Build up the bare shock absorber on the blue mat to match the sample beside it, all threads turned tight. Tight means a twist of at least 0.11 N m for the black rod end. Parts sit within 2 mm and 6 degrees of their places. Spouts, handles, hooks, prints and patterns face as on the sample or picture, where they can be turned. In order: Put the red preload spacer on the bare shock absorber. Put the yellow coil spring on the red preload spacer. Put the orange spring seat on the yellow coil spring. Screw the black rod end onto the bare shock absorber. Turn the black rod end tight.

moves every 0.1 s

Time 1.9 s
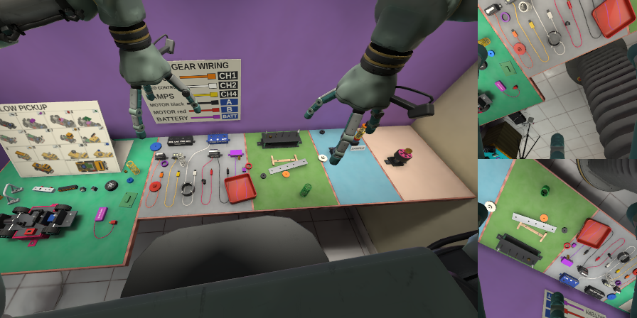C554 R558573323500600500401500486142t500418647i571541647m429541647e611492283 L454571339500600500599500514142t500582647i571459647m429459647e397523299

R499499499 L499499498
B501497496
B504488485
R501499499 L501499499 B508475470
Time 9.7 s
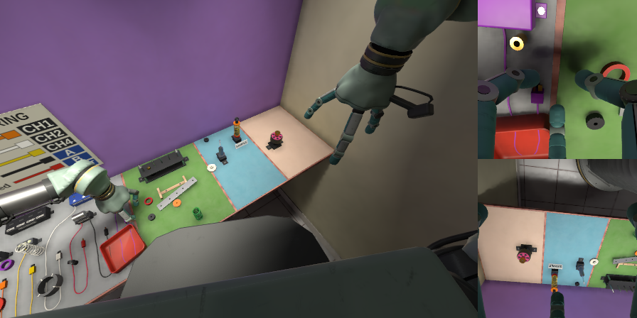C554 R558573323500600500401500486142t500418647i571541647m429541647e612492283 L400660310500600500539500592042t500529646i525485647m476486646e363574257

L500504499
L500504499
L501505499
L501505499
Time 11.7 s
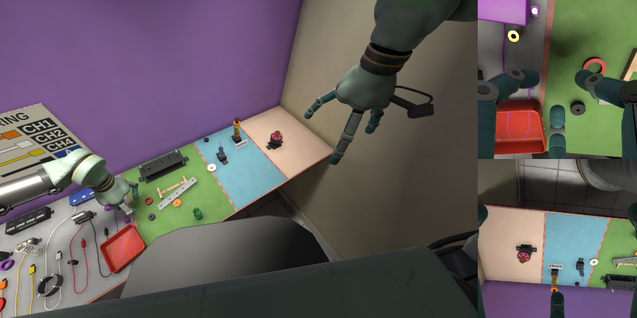C554 R558573323500600500401500486142t500418647i571541647m429541647e612492283 L404651314500600500532500595043t500529646i525485647m475486646e364571261

L529511527500491500500
L520521517500493500500
L511521508
L504513502
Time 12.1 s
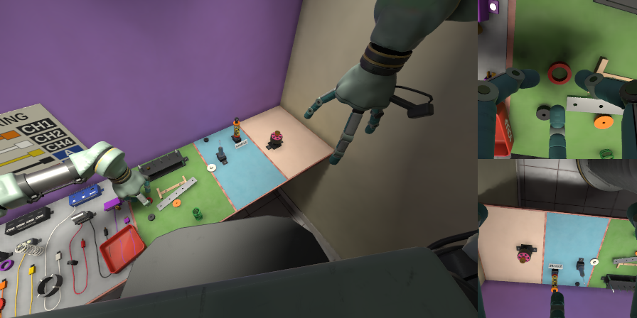C554 R558573323500600500401500486142t500418647i571541647m429541647e611492283 L412655321500600499524501597043t500529646i525485647m475486646e369576268

L501506499501499500500
hold
hold
hold
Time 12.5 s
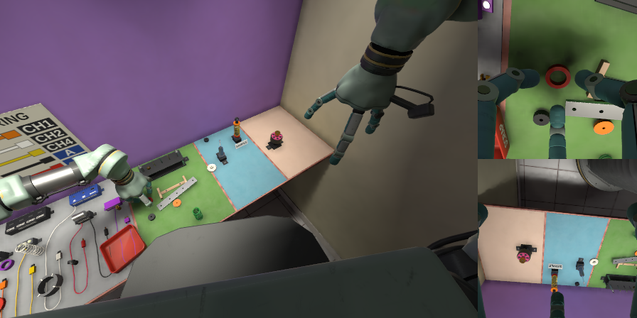C554 R558573323500600500401500486142t500418647i571541647m429541647e612492283 L412657321500600500523500597043t500529646i525485647m475486646e369577269

L500504500t500498500i498501500m502501500
L500509501t500497499i495503498m504502499
L500513501t500498500i498501500m502501500
L500514500t500496499i495503498m504502499
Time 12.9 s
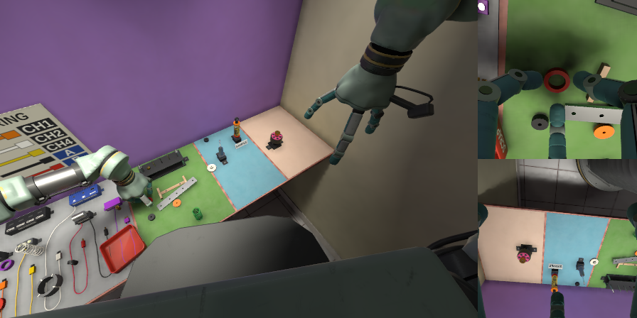C554 R558573323500600500401500486142t500418647i571541647m429541647e612492283 L412660321500600500523500597037t500527646i522487646m477487646e370578269

L500510499t500501501i501499501m499499501
Lt500501501m499499501
hold
hold
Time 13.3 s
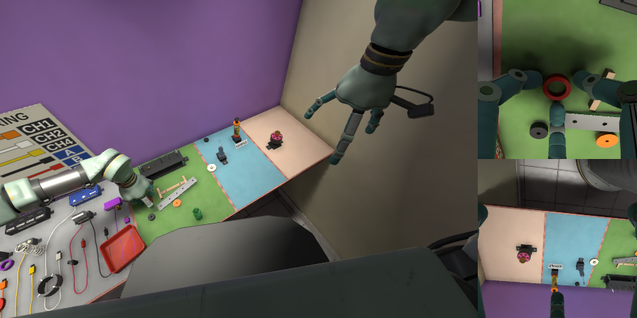C554 R558573323500600500401500486142t500418647i571541647m429541647e612492283 L412662321500600500523500597038t500527647i523487647m477486647e370580269

hold
L500500499
L500501499
L500502499
L500503499
L500504499
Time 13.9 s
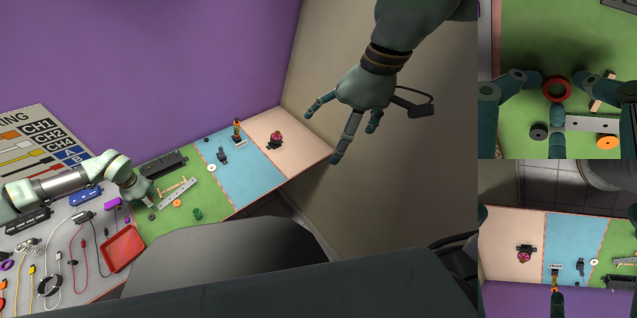C554 R558573323500600500401500486142t500418647i571541647m429541647e612492283 L412663322500600500523500597038t500527647i523486647m477486647e371580269

L500499499
hold
hold
Li501500500
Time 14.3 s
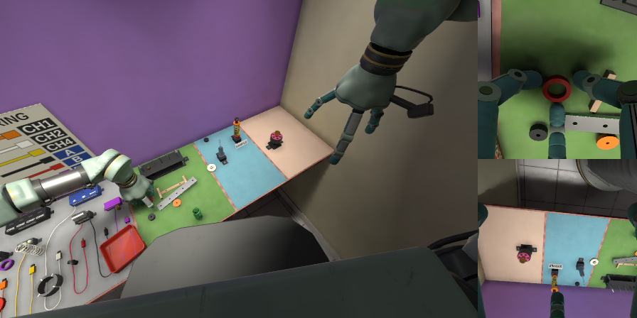C554 R558573323500600500401500486142t500418647i571541647m429541647e612492283 L412663322500600500523500597038t500527647i523486647m477486647e371580269

hold
Lm500501500
Lt500494500i496503500m504503500
L501499499
Lt500494500i495502500m505503500
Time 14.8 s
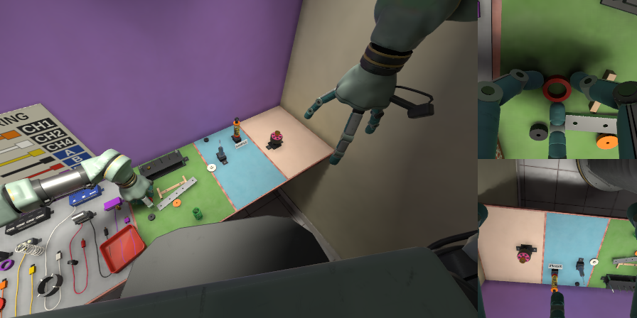C554 R558573323500600500401500486142t500418647i571541647m429541647e612492283 L412663322500600500523500597032t500523647i521488647m479488647e370580269

Lt500494500i495502500m505503500
Lt500494500i498501500m505503500
Lt500497498i496503498m504503498
Lt500497498i495504497m505503497
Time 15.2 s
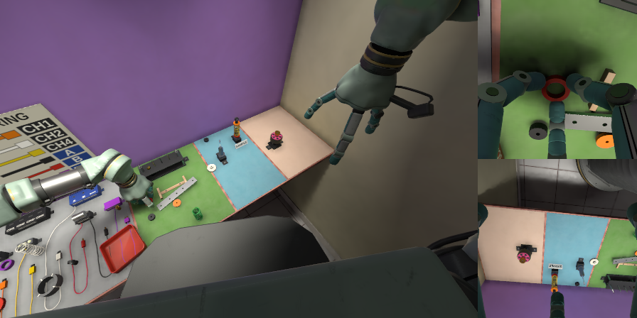C554 R558573323500600500401500486142t500418647i571541647m429541647e611492283 L412663322500600500523500597027t500519648i519489647m481488648e370580269

hold
Li495502498
hold
hold
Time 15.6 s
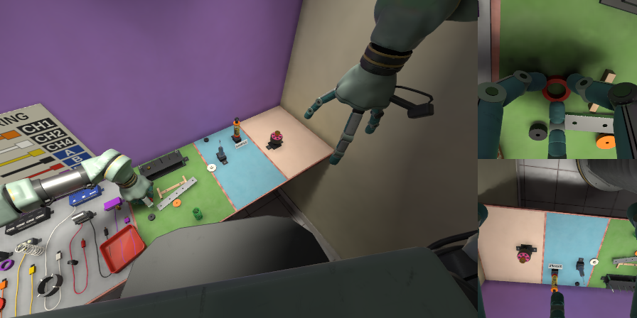C554 R558573323500600500401500486142t500418647i571541647m429541647e612492283 L412663322500600500523500597027t500520647i519489647m481489647e371580269

L500493499
L500484499
L503468502
L507455505
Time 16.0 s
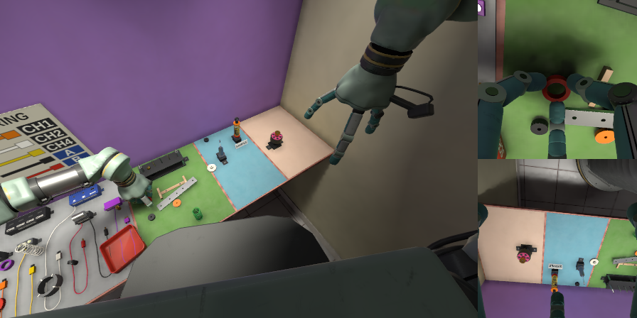C554 R558573323500600500401500486142t500418647i571541647m429541647e612492283 L412659322500600500523500597027t500520647i519489647m481489647e370578269

L516446512
L526444519
L537451528
L546460534
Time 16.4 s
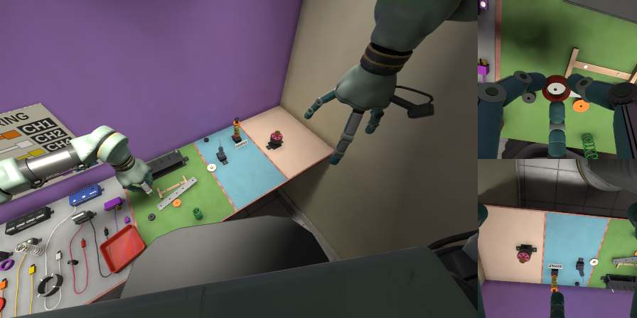C554 R558573323500600500401500486142t500418647i571541647m429541647e612492283 L419643327500600501523499597027t500520647i519489647m481489647e372572276

L551471538
L554478541
L555483542
L556485542
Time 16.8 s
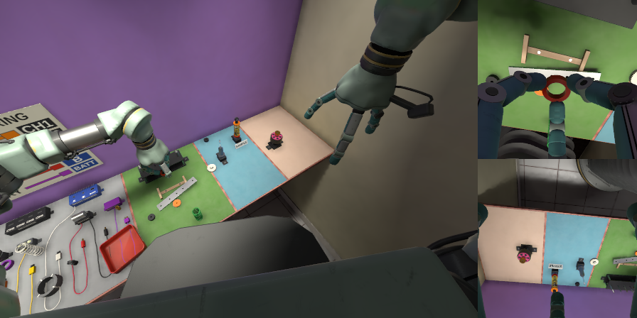C554 R558573323500600500401500486142t500418647i571541647m429541647e612492283 L435635340500600500523500597027t500520647i519489647m481489647e384569291

L556486542
L556486541
L555486542
L555486542
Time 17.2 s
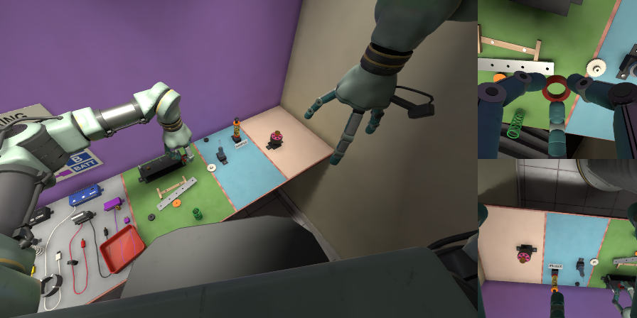C554 R558573323500600500401500486142t500418647i571541647m429541647e611492283 L453631353500600500523500597027t500520647i519489647m481489647e401567305

L555486542
L555486542
L553488540
L549491537
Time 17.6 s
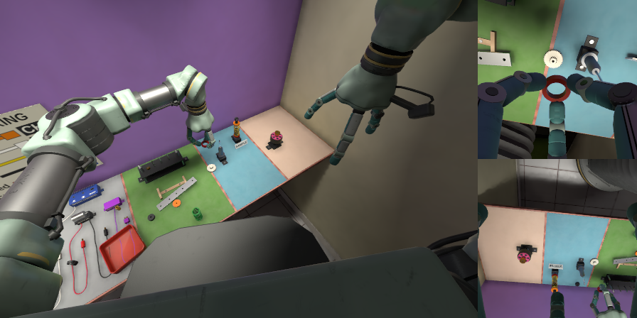C554 R558573323500600500401500486142t500418647i571541647m429541647e611492282 L470627367500600500523500597027t500520647i519489647m481489647e423563315

L538497527
L525501518
L512503509
hold
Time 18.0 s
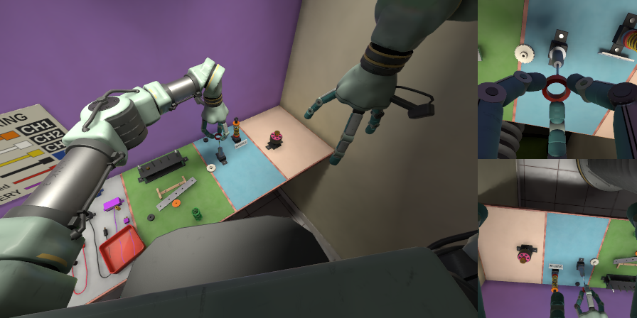C554 R557573323500600500401500486142t500418647i571541647m429541647e611492282 L480627375500600500523500597027t500520647i519489647m481489647e438562317

hold
hold
hold
hold
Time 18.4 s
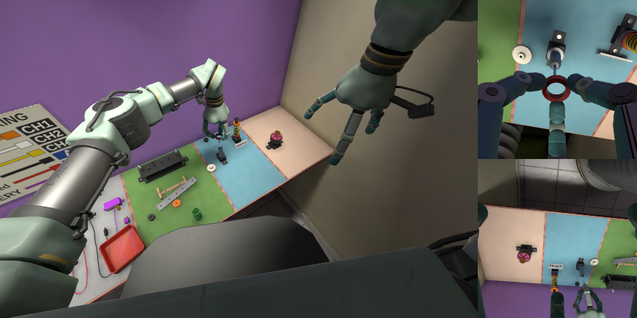C554 R557573323500600500401500486142t500418647i571541647m429541647e611492283 L481628375500600500523500597027t500520647i519489647m481489647e440562318

hold
L499498498
L497498497
hold
hold
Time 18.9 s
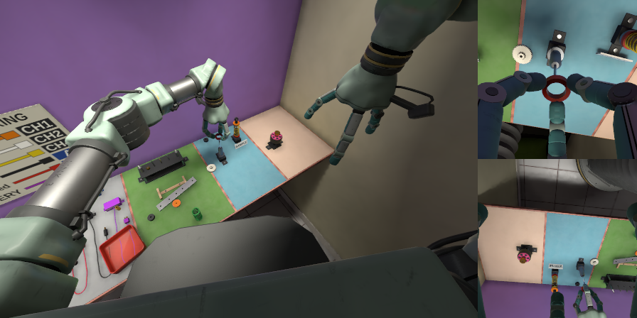C554 R557573323500600500401500486142t500418647i571541647m429541647e611492282 L481628375500600500523500597027t500520647i519489647m481489647e439562318

hold
hold
L499505498
L499513497
L499527497
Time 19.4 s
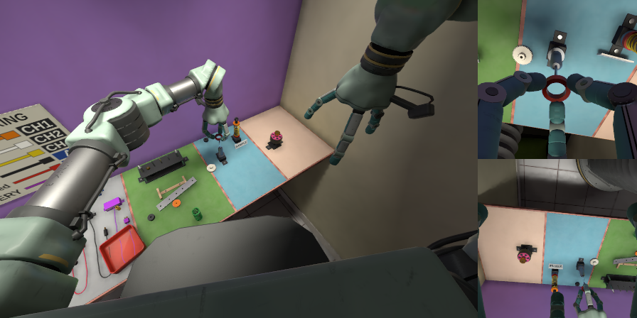C554 R557573323500600500401500486142t500418647i571541647m429541647e611492283 L480629375500600500523500597027t500520647i519489647m481489647e439563317

L499537497
L499541498
L499538498500500500500
L500534498
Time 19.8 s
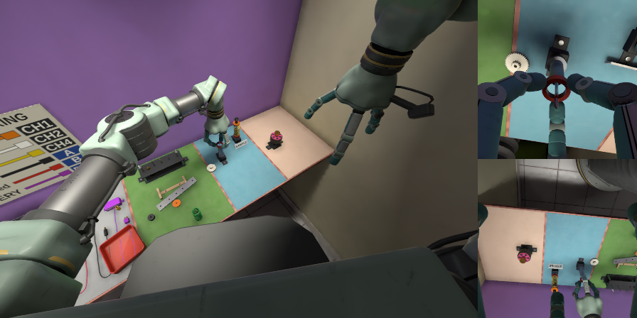C554 R557573323500600500401500486142t500418647i571541647m429541647e611492282 L480641375500600500523500597027t500520647i519489647m481489647e442570316

L499531498
L499528498
L499524498
L499518498
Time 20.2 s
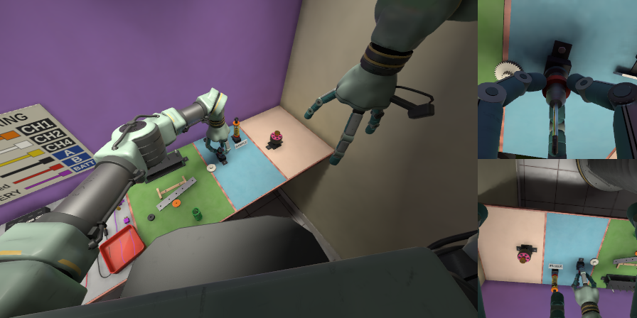C554 R557573323500600500401500486142t500418647i571541647m429541647e611492283 L480651375500600500523500597027t500520647i519489647m481489647e446576315

L499512498
L499506498
hold
hold
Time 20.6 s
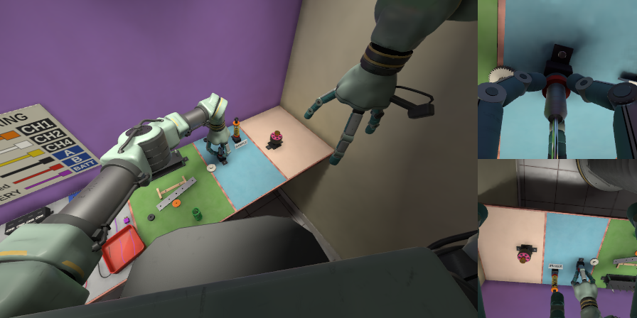C554 R557573323500600500401500486142t500418647i571541647m429541647e611492283 L480655375500600500523500597027t500520647i519489647m481489647e448578314

hold
Lt500497499i497501499m503502499
Lt500499500i499500500m501501500
Lt500501500i501500500m499500500
Lt500502500i502499500m498499500
Lt500504500i503498500m497498500
Lt500505500i504498500m496498500
Lt500506500
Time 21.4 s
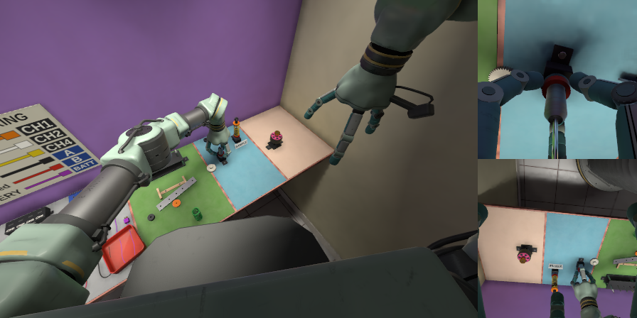C554 R557573323500600500401500486142t500418647i571541647m429541647e611492283 L480655375500600500523500597035t500524647i522487647m477487647e448578314

hold
hold
hold
L499497498
L499492498
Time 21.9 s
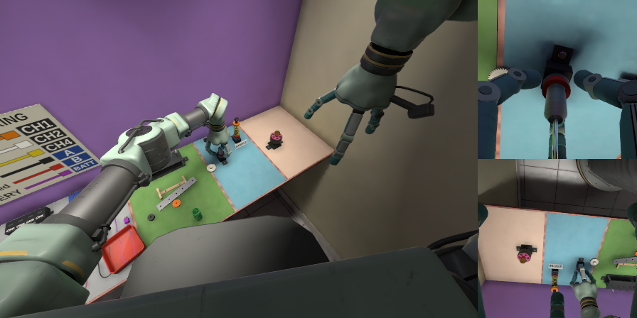C554 R557573323500600500401500486142t500418647i571541647m429541647e611492283 L480655375500600500523500597040t500528647i524486647m476486647e448578314

L498483497
L494468494
L488456490e466481504
L474451480e445480500
